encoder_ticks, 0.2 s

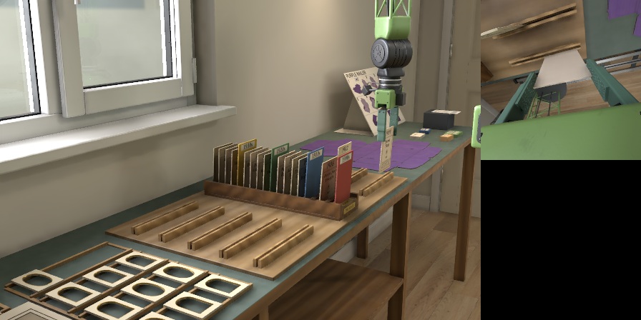R joints 19 49 133 1 -1 -33, 616 -188 155, 0 0 -100, 22 -98 0, 89. Torso joints 816. Camera -266 1244 489, 71 -66 -24, -69 -73 -2
2260,2601,3556,2063,2032,1677,89,816

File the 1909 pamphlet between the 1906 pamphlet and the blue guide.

2228,2557,3572,2055,2061,1716,87,816
